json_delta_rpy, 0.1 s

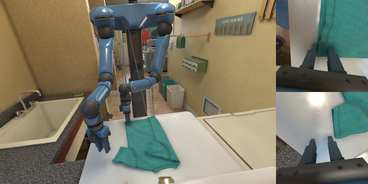R 642 -250 992, 5 9 -99, 45 89 10, 31. L 393 -128 957, 11 0 -99, 99 0 11, 31. Base. Camera 1113 -103 1478, -91 7 -40, 11 99 -7

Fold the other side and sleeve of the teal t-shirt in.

{"left": {"position": {"x": 0.8, "y": 0.5, "z": -0.7}}}
